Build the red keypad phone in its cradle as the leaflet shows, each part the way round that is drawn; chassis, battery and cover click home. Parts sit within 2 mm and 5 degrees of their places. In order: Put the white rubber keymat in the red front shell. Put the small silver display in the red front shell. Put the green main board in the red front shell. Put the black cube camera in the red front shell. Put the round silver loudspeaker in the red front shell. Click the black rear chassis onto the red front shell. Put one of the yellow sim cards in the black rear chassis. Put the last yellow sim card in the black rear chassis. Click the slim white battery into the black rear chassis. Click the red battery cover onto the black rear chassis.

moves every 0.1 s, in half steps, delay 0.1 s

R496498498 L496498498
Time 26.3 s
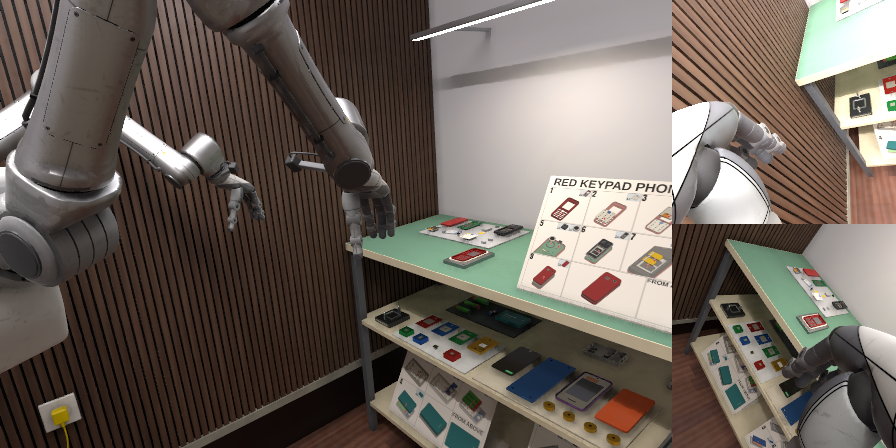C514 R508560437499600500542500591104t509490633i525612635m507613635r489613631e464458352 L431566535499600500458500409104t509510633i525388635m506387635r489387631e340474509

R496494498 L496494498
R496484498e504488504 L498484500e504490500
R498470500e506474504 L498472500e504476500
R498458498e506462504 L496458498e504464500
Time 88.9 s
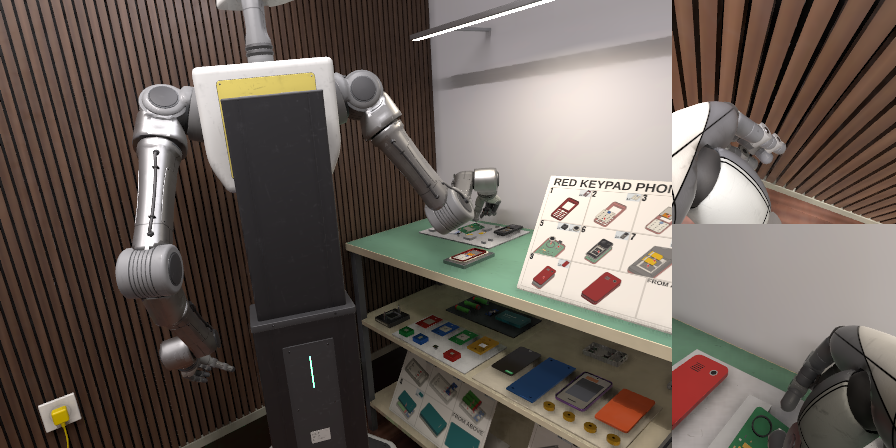C514 R625610635477591534574494567009t517533622i518569623m507547580r489543571e569572527 L392678533557566549581464454104t509510633i525388635m506387635r489387631e401567448

R495516516
R495516512502500502500
R495516508
R496512506
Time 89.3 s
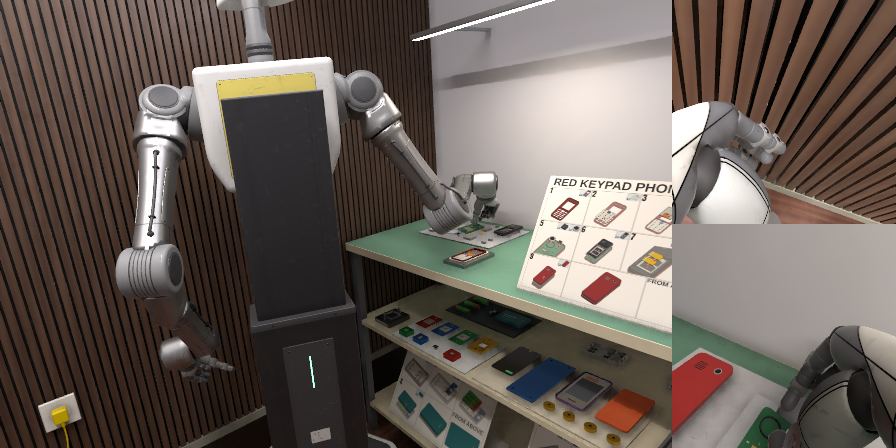C514 R624613638476590535574494567009t517533622i518569623m507547580r489543571e568573530 L392678533557566549581464454104t509510633i525388635m506387635r489387631e401567448

R496508502
hold
hold
hold
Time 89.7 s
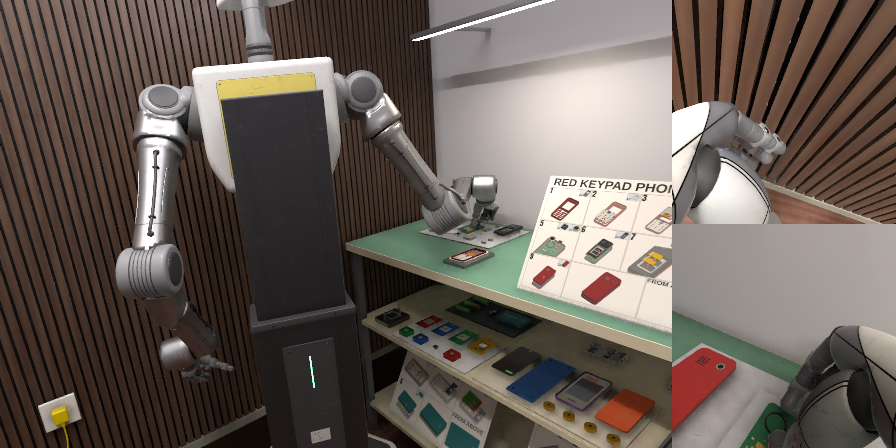C514 R624616638475590536574494567009t517533622i518569623m507547580r489543571e567574531 L392678533557566549581464454104t509510633i525388635m506387635r489387631e401567448

R498500502498500498500
R498502504
R496504504
R498506500
hold
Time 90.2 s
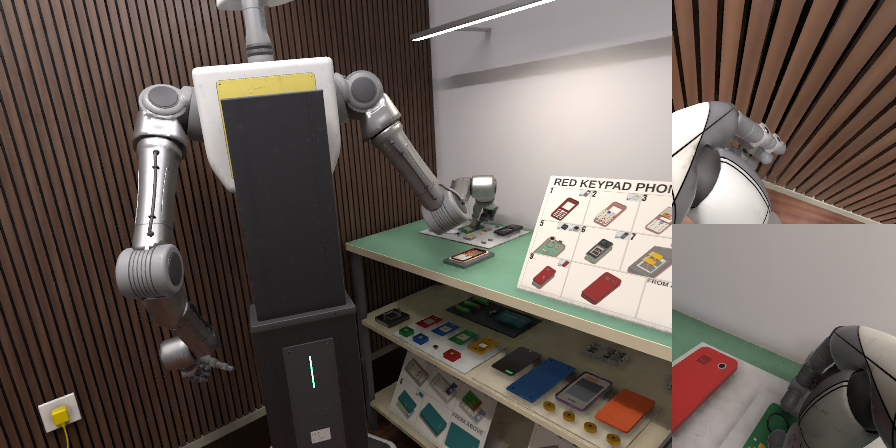C514 R623616639476591535574494567009t517533622i518569623m507547580r489543571e567574531 L392678533557566549581464454104t509510633i525388635m506387635r489387631e401567448

hold
Rt500501501i500499501
R498500500t500504501i500496501
hold
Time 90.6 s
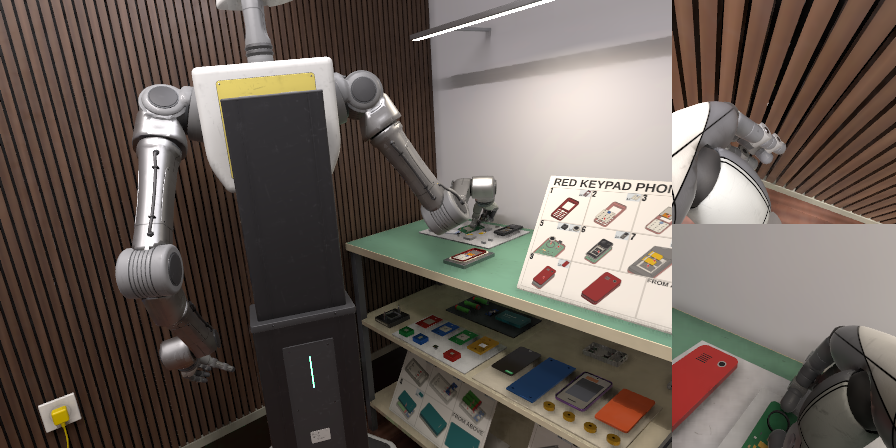C514 R624617639476591535574494567008t517533622i518568624m507547580r489543571e567574531 L392678533557566549581464454104t509510633i525388635m506387635r489387631e401567448

R498498500t500501500i500498500
R498494500t500504498i501495498m500500498r500500498
R498490500t500505498m500500496r500500497
R498488500i501495498r500500497
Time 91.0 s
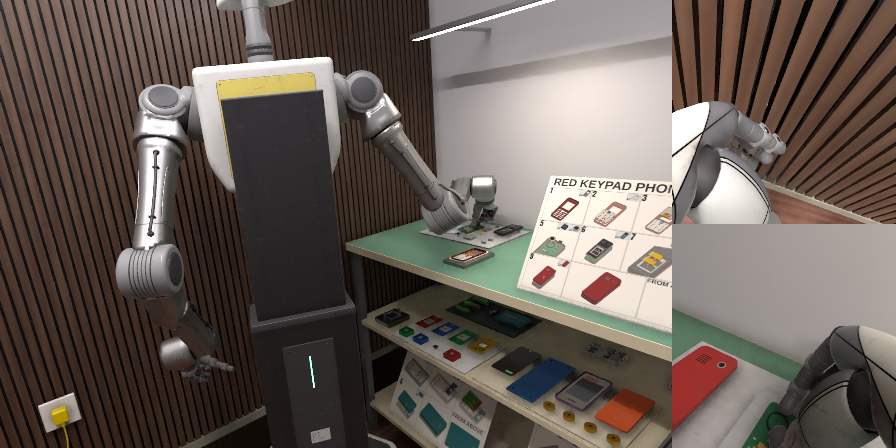C514 R624616639476591535574494567003t517536622i519565624m507547579r489543570e567574531 L392678533557566549581464454104t509510633i525388635m506387635r489387631e401567448

Rt500503500i500496499m500500497r500500497
Rt500501500i500499500m500500497r500500497
Rt499498501i499502501m500500502r500500504
Rm500500505
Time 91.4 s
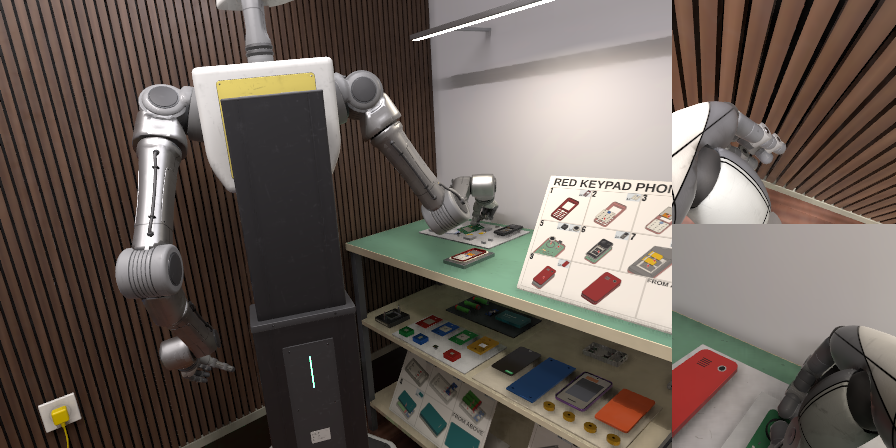C514 R623615639476591535574494567000t518540621i519561623m507547574r489544566e567574531 L392678533557566549581464454104t509510633i525388635m506387635r489387631e401567448

Rt499496501i499503501
R496498498502500500500t499494500i499505500r500500501
R496500496504500500500t499495500
R496502494504500498500i500503500
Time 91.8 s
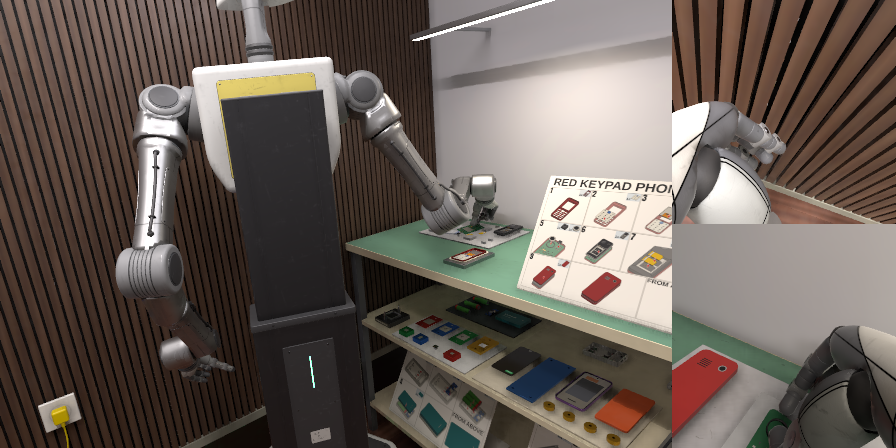C514 R623615639476590535574493567005t517535622i518566623m507547580r489543572e567574531 L392678533557566549581464454104t509510633i525388635m506387635r489387631e401567448

R496502494504500498500
hold
hold
hold
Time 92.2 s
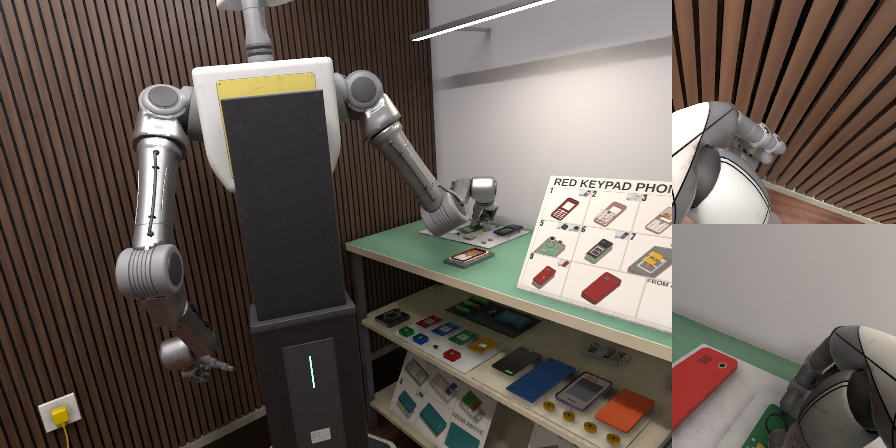C514 R623616638477590537574492567008t517533622i519568623m507547580r489543571e566574529 L392678533557566549581464454104t509510633i525388635m506387635r489387631e401567448

hold
R496500500
R496504500
R496504500
R498504502
hold
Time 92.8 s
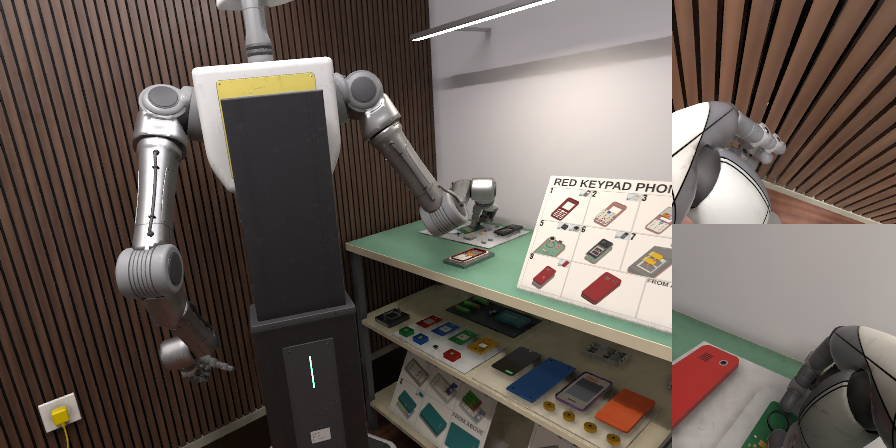C514 R623617638477590537574492567008t517533622i519568623m507547580r489543571e566575529 L392678533557566549581464454104t509510633i525388635m506387635r489387631e401567448

Rt500503500i500497500
Ri500495500
Rt500504500
Rt501504501i500501500
